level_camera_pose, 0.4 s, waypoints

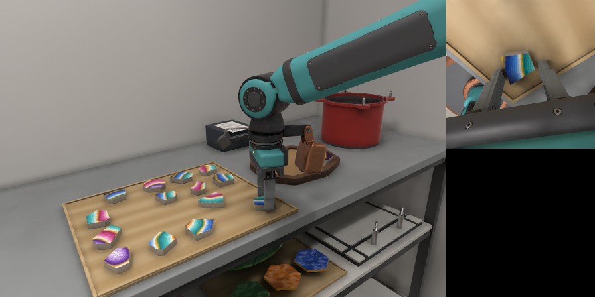R 78 332 609, 0 100 0, -12 0 99, 49. Camera 359, -1 33 94, 100 4 0
R520583402500600500488500599049

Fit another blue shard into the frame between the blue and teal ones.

R520583402500600500488500599009
